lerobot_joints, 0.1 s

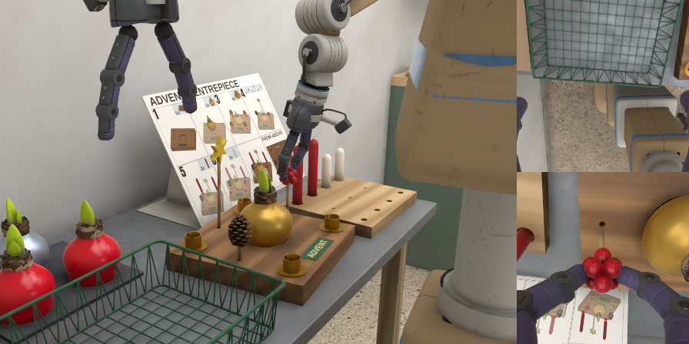R joints 88 40 -112 110 -62 -24 66, 399 -268 137, 26 1 -97, -1 100 1, 22, tips 0 -20 145, 0 19 146. L joints 125 19 -114 106 -69 28 -95, 372 172 337, 0 0 -100, 0 -100 0, 126, tips 0 75 146, 0 -74 147. Torso joints 618. Base. Camera -11 650 464, 44 -84 -31, -89 -46 0
{"right_j1.pos": 87.9, "right_j2.pos": 40.2, "right_j3.pos": -111.9, "right_j4.pos": 110.3, "right_j5.pos": -61.8, "right_j6.pos": -23.6, "right_j7.pos": 66.3, "right_grip.pos": 17, "right_thumb_x.pos": 0.0, "right_thumb_y.pos": -19.7, "right_thumb_z.pos": 145.4, "right_index_x.pos": 0.0, "right_index_y.pos": 18.6, "right_index_z.pos": 146.3, "left_j1.pos": 125.1, "left_j2.pos": 18.7, "left_j3.pos": -114.3, "left_j4.pos": 105.9, "left_j5.pos": -69.3, "left_j6.pos": 28.2, "left_j7.pos": -94.7, "left_grip.pos": 100, "left_thumb_x.pos": 0.0, "left_thumb_y.pos": 74.6, "left_thumb_z.pos": 146.0, "left_index_x.pos": 0.0, "left_index_y.pos": -74.0, "left_index_z.pos": 146.6, "t1.pos": 618.2, "forward.pos": 0.0, "left.pos": 0.0, "turn_left.pos": 0.0}

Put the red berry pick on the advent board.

{"right_j1.pos": 86.1, "right_j2.pos": 39.8, "right_j3.pos": -112.3, "right_j4.pos": 109.0, "right_j5.pos": -60.2, "right_j6.pos": -24.7, "right_j7.pos": 65.0, "right_grip.pos": 6, "right_thumb_x.pos": 0.0, "right_thumb_y.pos": -5.2, "right_thumb_z.pos": 139.7, "right_index_x.pos": 0.0, "right_index_y.pos": -4.5, "right_index_z.pos": 136.3, "left_j1.pos": 125.1, "left_j2.pos": 18.8, "left_j3.pos": -114.3, "left_j4.pos": 105.9, "left_j5.pos": -69.3, "left_j6.pos": 28.2, "left_j7.pos": -94.7, "left_grip.pos": 100, "left_thumb_x.pos": 0.0, "left_thumb_y.pos": 74.6, "left_thumb_z.pos": 146.0, "left_index_x.pos": 0.0, "left_index_y.pos": -74.0, "left_index_z.pos": 146.6, "t1.pos": 618.2, "forward.pos": 0.0, "left.pos": 0.0, "turn_left.pos": 0.0}
